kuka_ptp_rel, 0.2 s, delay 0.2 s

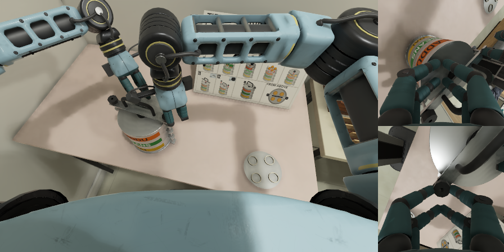R joints 93 11 -87 106 -86 93 -106, 348 43 193, 0 -1 -100, 94 35 0, 20, tips 19 -17 130, 19 19 131, -19 4 126, -19 -5 126. L joints 93 47 -98 93 -57 89 -99, 421 150 174, -42 -31 -85, -68 -51 52, 2, tips 19 10 131, 19 -9 131, -19 -9 131, -19 10 131. Torso joints 675. Base. Head 0 63. Camera 116 0 575, 45 0 -89, 0 -100 0

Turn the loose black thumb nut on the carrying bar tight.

R: PTP_REL {A1 0.24, A2 0.25, A3 -0.15, A4 1.00, A5 0.28, A6 -0.24, A7 15.00}
R: GRIP(4.5)
L: GRIP(8.4)
L: SET_index({index_x 0.0, index_y -1.1, index_z 0.0})
L: SET_middle({middle_x 0.0, middle_y -1.4, middle_z 0.3})
